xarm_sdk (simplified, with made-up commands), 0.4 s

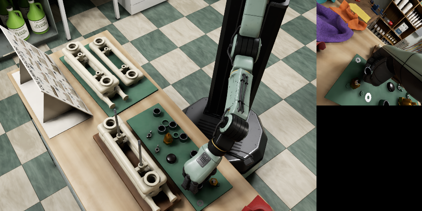R 715 17 36, -2 -3 -100, 84 -54 0, 23, tips 20 33 148, 31 76 150, 8 75 150, -14 49 77. Base. Camera 1227 77 1126, -56 -23 -79, -38 93 0
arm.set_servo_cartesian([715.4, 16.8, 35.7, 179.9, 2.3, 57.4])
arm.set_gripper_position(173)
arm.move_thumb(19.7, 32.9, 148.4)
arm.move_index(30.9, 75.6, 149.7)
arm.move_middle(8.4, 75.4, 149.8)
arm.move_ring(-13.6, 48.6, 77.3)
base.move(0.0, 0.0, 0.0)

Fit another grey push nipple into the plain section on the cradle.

arm.set_servo_cartesian([717.1, 14.8, 52.0, 179.9, 2.3, 57.4])
arm.set_gripper_position(62)
arm.move_thumb(20.6, 46.8, 145.0)
arm.move_index(29.8, 69.4, 147.9)
arm.move_middle(7.5, 69.4, 147.9)
arm.move_ring(-13.6, 49.1, 72.2)
